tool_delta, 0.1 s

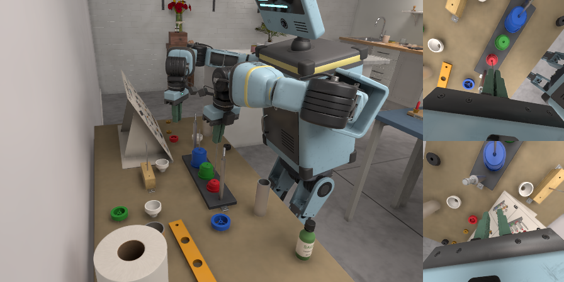R -121 440 1078, 0 100 0, -40 0 -91, 18. L 36 410 841, -10 99 13, 79 0 61, 3. Base. Camera 1513, 2 45 89, 100 -4 0

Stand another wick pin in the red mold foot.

R500500500 L499500506501500501498 B500500500
